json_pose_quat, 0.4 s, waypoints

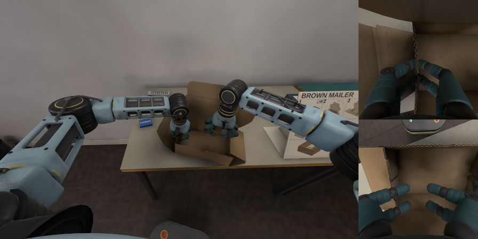R 506 -59 97, 0 -1 -100, 2 100 -1, 26, tips 19 -21 109, 19 22 109, -19 22 109, -19 -21 109. L 501 110 45, 17 -1 -99, -2 -100 0, 0, tips 18 5 130, 19 -8 130, -19 -7 130, -19 7 130. Base. Camera 131 21 552, 67 18 -72, 25 -97 0
{"right": {"position": [0.506, -0.059, 0.097], "rotation": [0.002, -0.011, -1.000, 0.003], "gripper": 0.026, "thumb": [0.019, -0.021, 0.109], "index": [0.019, 0.022, 0.109], "middle": [-0.019, 0.022, 0.109], "ring": [-0.019, -0.021, 0.109]}, "left": {"position": [0.501, 0.110, 0.045], "rotation": [0.003, 0.996, -0.008, 0.086], "gripper": 0.000, "thumb": [0.018, 0.005, 0.130], "index": [0.019, -0.008, 0.130], "middle": [-0.019, -0.007, 0.130], "ring": [-0.019, 0.007, 0.130]}, "base": [0.000, 0.000, 0.000]}

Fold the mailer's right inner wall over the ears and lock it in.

{"right": {"position": [0.503, -0.075, 0.113], "rotation": [-0.001, -0.004, -0.997, -0.078], "gripper": 0.033, "thumb": [0.019, -0.026, 0.110], "index": [0.019, 0.026, 0.111], "middle": [-0.019, 0.025, 0.111], "ring": [-0.019, -0.026, 0.110]}, "left": {"position": [0.500, 0.110, 0.040], "rotation": [0.002, 0.996, -0.008, 0.084], "thumb": [0.017, -0.009, 0.123], "index": [0.019, 0.009, 0.121], "middle": [-0.019, 0.010, 0.121], "ring": [-0.019, -0.009, 0.123]}}
